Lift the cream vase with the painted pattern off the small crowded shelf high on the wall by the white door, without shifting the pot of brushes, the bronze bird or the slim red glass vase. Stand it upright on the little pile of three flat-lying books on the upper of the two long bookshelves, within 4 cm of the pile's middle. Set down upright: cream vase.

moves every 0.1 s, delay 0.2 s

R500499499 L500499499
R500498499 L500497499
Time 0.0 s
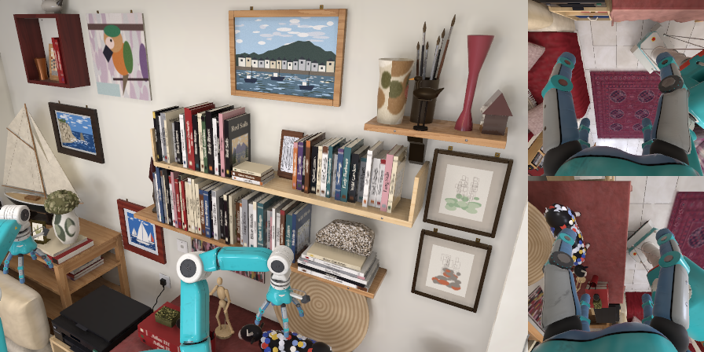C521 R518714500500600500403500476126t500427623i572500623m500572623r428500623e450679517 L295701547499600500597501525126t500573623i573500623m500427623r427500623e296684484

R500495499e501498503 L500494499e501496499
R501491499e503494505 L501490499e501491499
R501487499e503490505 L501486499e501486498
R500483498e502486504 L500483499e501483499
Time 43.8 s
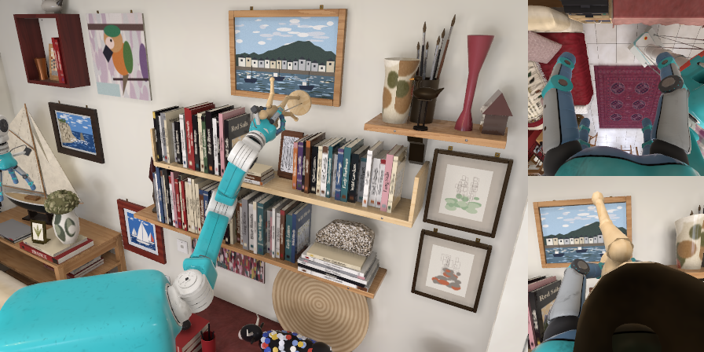C521 R517562555547458577574567492020t500485620i514500622m500519622r481500620e470642550 L295624547499600500597501525126t500573623i573500623m500427623r427500623e301607484

R533492485501511500500
R528493487501510500500
R523494489501508500500
R517495492501506499500
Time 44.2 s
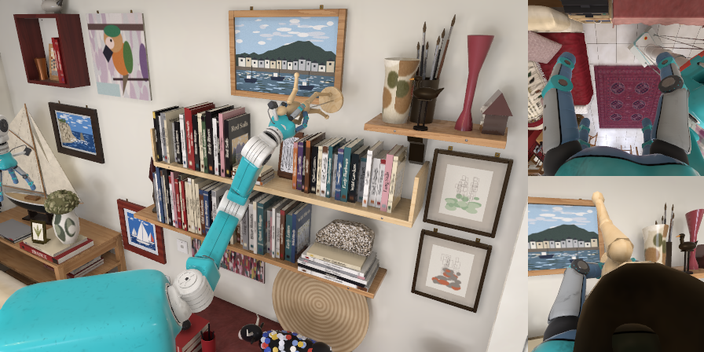C521 R534558548561457566571567478020t500485620i514500622m500519622r481500620e480640546 L295624547499600500597501525126t500573623i573500623m500427623r427500623e301607484

R513496494500505499500
R507497496
hold
hold
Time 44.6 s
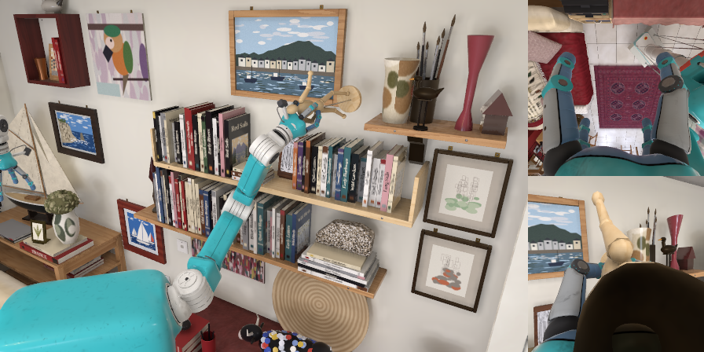C521 R543556545567456560569567471020t500485620i514500622m500519622r481500620e484640545 L295624547499600500597501525126t500573623i573500623m500427623r427500623e301607484

hold
hold
R505499501
R511499503501500499500
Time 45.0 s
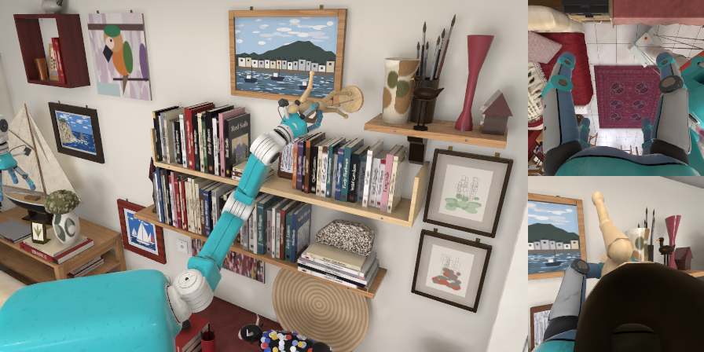C521 R543556544568457559568567471020t500485620i514500622m500519622r481500620e485640544 L295624547499600500597501525126t500573623i573500623m500427623r427500623e301607484

R518500506
R522500510
R524500513
R524499515
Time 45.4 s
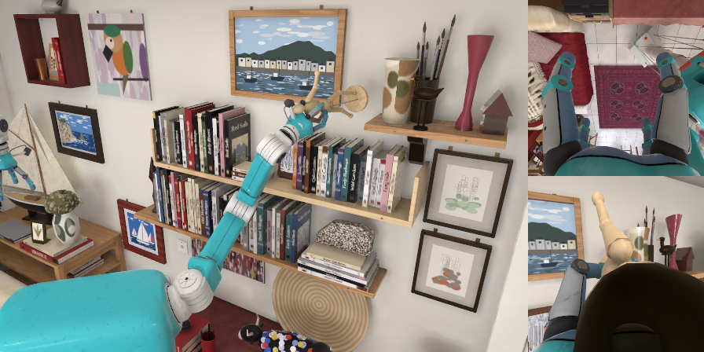C521 R549556547568456559569567471020t500485620i514500622m500519622r481500620e486641544 L295624547499600500597501525126t500573623i573500623m500427623r427500623e301607484

R523498517
R521498518501501499500e510504496
R520499517
R519499516
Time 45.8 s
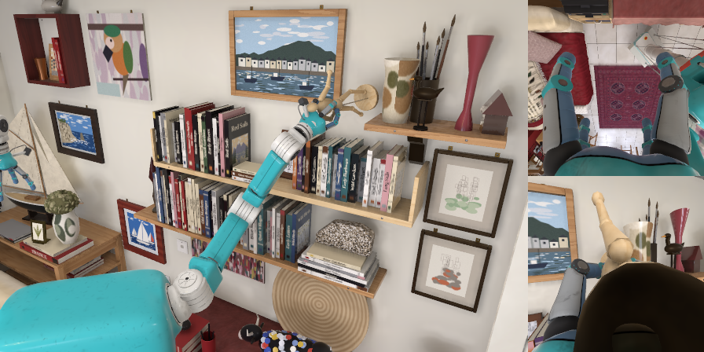C521 R559557554568456559569567471020t500485620i514500622m500519622r481500620e490641543 L295624547499600500597501525126t500573623i573500623m500427623r427500623e301607484

R518498513500501500500
R517498510
R517498506501501500500
R516498504
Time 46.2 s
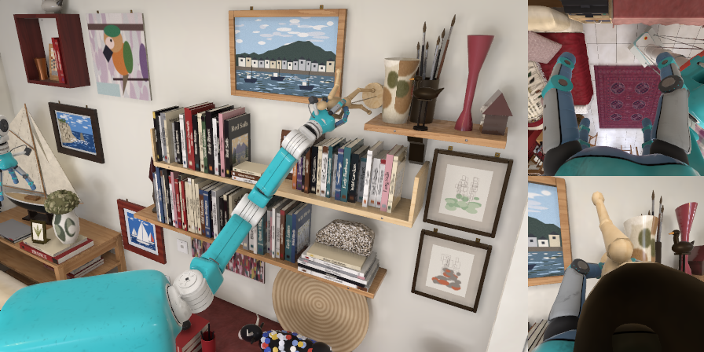C521 R567557562568456558569566470020t500485620i514500622m500519622r481500620e493642541 L295624547499600500597501525126t500573623i573500623m500427623r427500623e301608485

R515499501500501500500
R513499500500502500500
R510498498
R508498497500502499500
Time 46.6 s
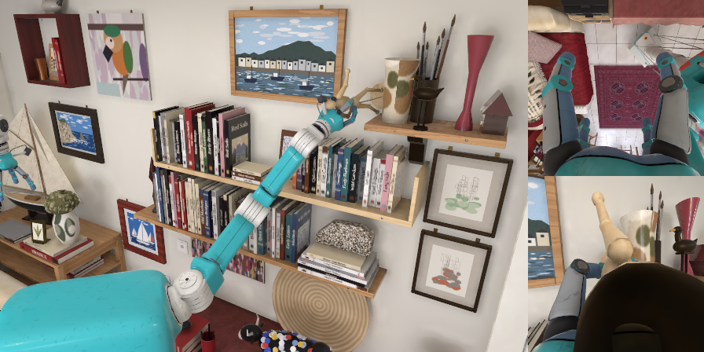C521 R574557564569456557568567469020t500485620i514500622m500519622r481500620e496640538 L295624547499600500597501525126t500573623i573500623m500427623r427500623e301608484

R506497496
R504498497500501500500
R502498497501501500500
hold
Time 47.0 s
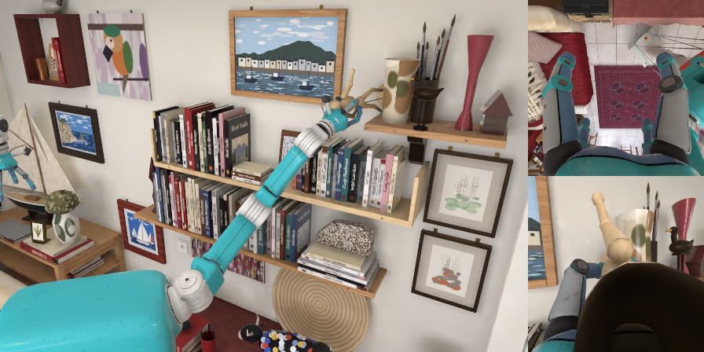C521 R577557563570455555567566468020t500485620i514500622m500519622r481500620e498639536 L295624547499600500597501525126t500573623i573500623m500427623r427500623e301608484

hold
hold
R498498500500502500500
R496498501500504500500
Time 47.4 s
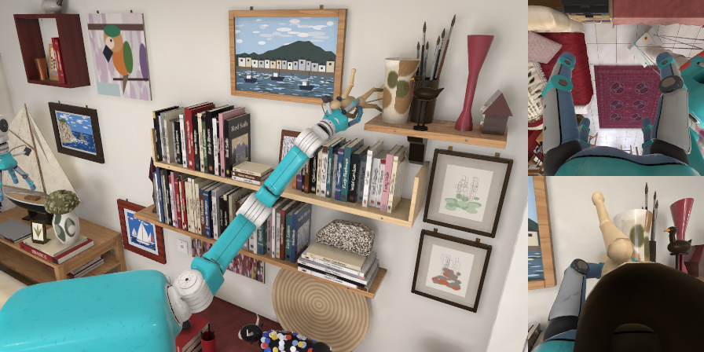C521 R577557563571455554567567467020t500485620i514500622m500519622r481500620e498639536 L295624547499600500597501525126t500573623i573500623m500427623r427500623e301608484

R495498502500506500500
R495498503501507500500
R496498503501507500500
R496498502501507499500
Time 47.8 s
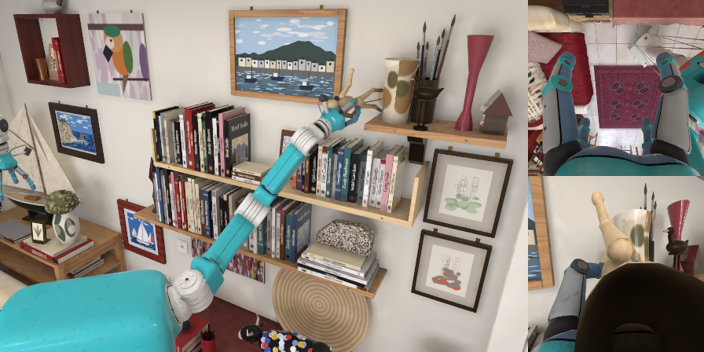C521 R576557564574456550565567463020t500485620i514500622m500519622r481500620e496640538 L295624547499600500597501525126t500573623i573500623m500427623r427500623e301608484

R496498502500508499500
R495498503500508500500
R495498504500507500500
R495498504501507500500
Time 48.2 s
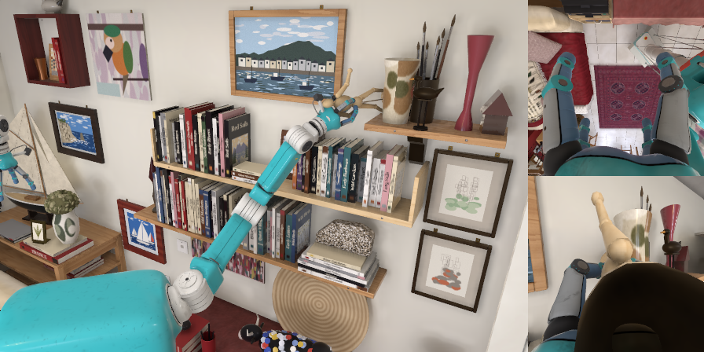C521 R575557567579456542561567456020t500485620i514500622m500519622r481500620e493641540 L295624547499600500597501525126t500573623i573500623m500427623r427500623e301608484

R496498504501508500500
R496498504500507500500
R496498503500507500500
R496498503500507500500
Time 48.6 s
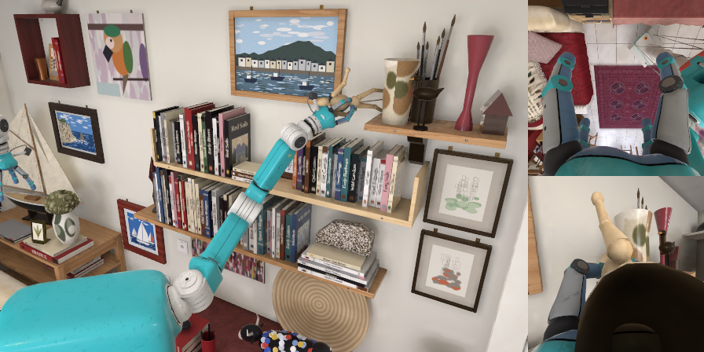C521 R573557569583456534556567451020t500485620i514500622m500519622r481500620e490640542 L295624547499600500597501525126t500573623i573500623m500427623r427500623e301608484

R496498502500507499500
R496498501501506499500
R496498500501505500500
R496497499500505500500
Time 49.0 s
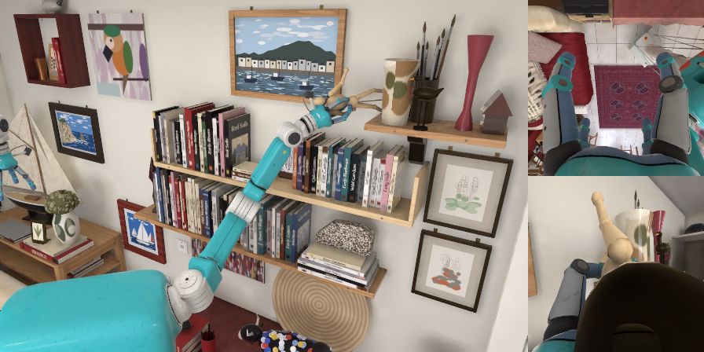C521 R571557572586456527551567446020t500485620i514500622m500519622r481500620e488640543 L295624547499600500597501525126t500573623i573500623m500427623r427500623e301608484

hold
R499498497
R500498497501501499500
hold
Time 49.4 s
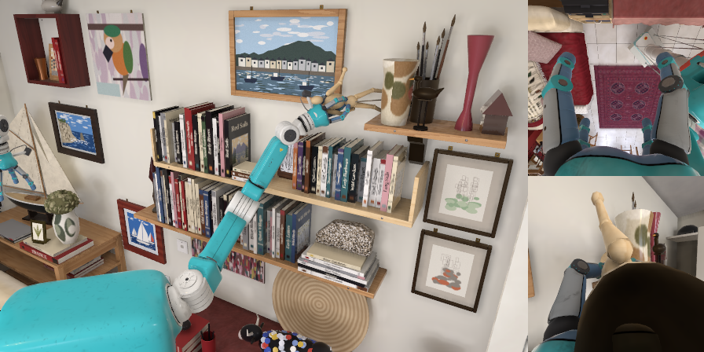C521 R570557572587456523549567443020t500485620i514500622m500519622r481500620e487640543 L295624547499600500597501525126t500573623i573500623m500427623r427500623e301608484

hold
R499498497
hold
R500498498
R503498500500503499500
R504498503500505499500
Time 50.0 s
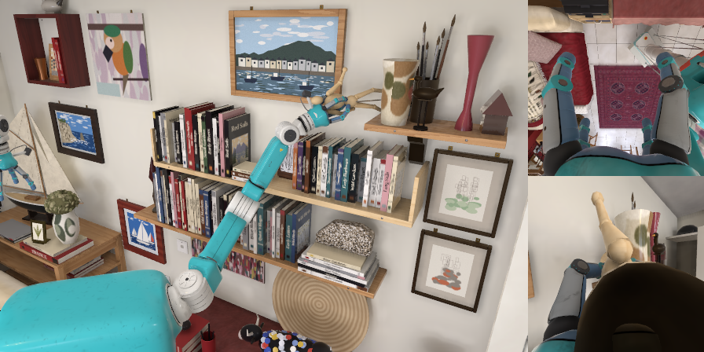C521 R570557572587456522549567444020t500485620i514500622m500519622r481500620e487640543 L295624547499600500597501525126t500573623i573500623m500427623r427500623e301608484

R504498504500506500500
R503498505500506500500
R502498505500506500500
R500498504501505499500
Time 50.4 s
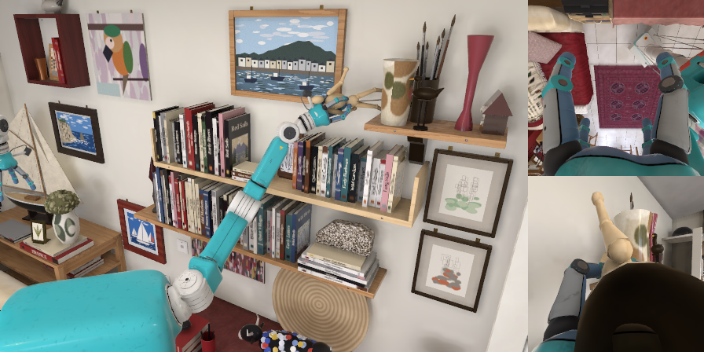C521 R572557574588456518546567441020t500485620i514500622m500519622r481500620e489639541 L295624547499600500597501525126t500573623i573500623m500427623r427500623e301608484

R498498500501503499500
R495498497500502499500
R493498495
R493498494
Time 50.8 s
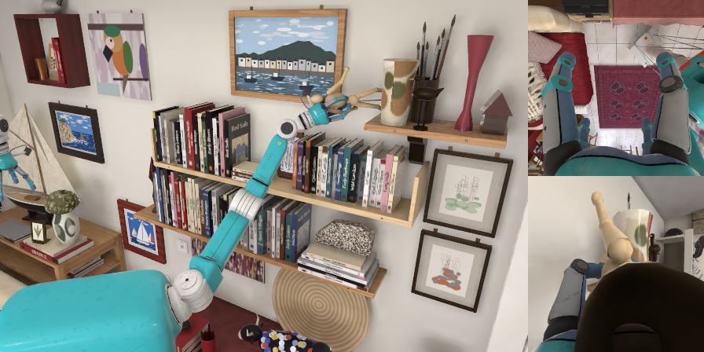C521 R572557576589456512541567438020t500485620i514500622m500519622r481500620e491636539 L295624547499600500597501525126t500573623i573500623m500427623r427500623e301608484

R494498494
R495498496
hold
hold
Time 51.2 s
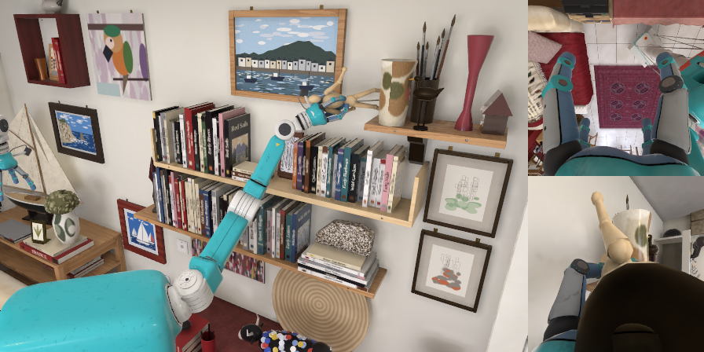C521 R570557575589455511541567438020t500485620i514500622m500519622r481500620e489638541 L295624547499600500597501525126t500573623i573500623m500427623r427500623e301608484

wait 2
R499498497
R499498496
R498497496
hold
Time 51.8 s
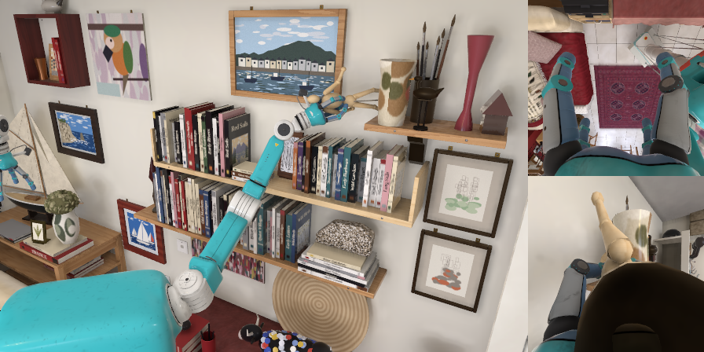C521 R569557575589455511541566438020t500485620i514500622m500519622r481500620e489639541 L295624547499600500597501525126t500573623i573500623m500427623r427500623e301608484

hold
R499498497
hold
R499498497
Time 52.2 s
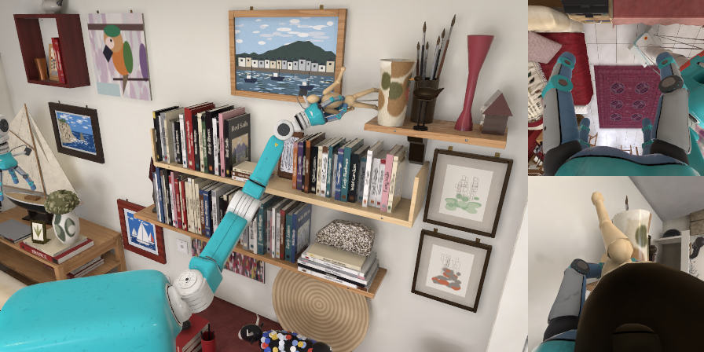C521 R569557574589456511541566438020t500485620i514500622m500519622r481500620e489639542 L295624547499600500597501525126t500573623i573500623m500427623r427500623e301608484

R498498496
R496498495
R495498495
R495498495
R495498496
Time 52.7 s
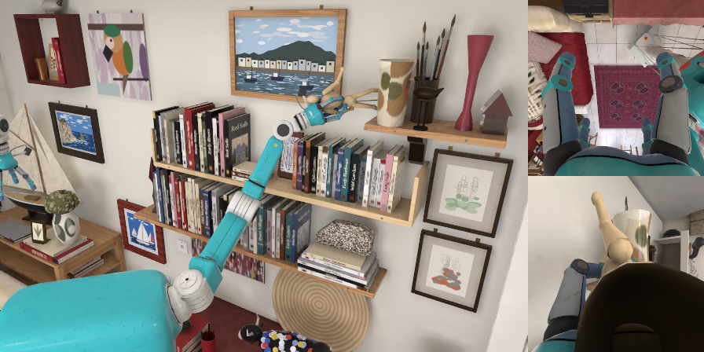C521 R568557574589455511541566438020t500485620i514500622m500519622r481500620e488639542 L295624547499600500597501525126t500573623i573500623m500427623r427500623e301608484

R496498496
R496499496
hold
hold
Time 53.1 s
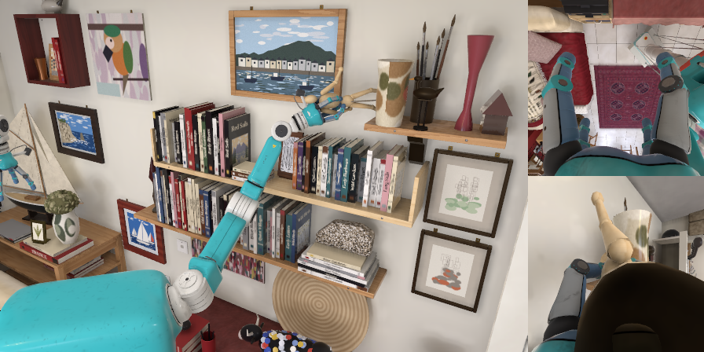C521 R567557573589455511541566438020t500485620i514500622m500519622r481500620e487640543 L295624547499600500597501525126t500573623i573500623m500427623r427500623e301608484

hold
R502498498500500500500
R503497499500499500500
R499498503500497500500
R493498507501495500500
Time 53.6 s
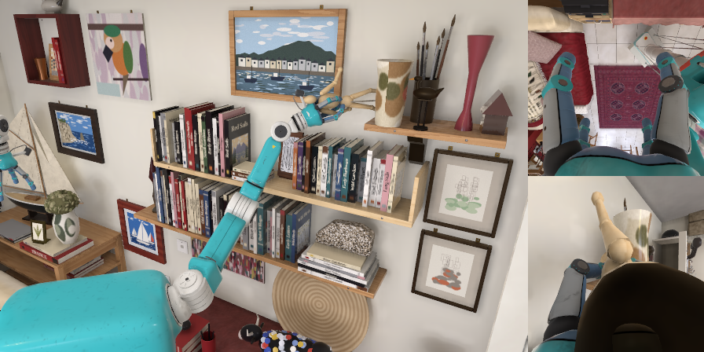C521 R566557573589455511541566438020t500485620i514500622m500519622r481500620e487641544 L295624547499600500597501525126t500573623i573500623m500427623r427500623e301608484

R485498506500494500500
R478498501500494499500
R473499494500493499500
R471499487500492500500
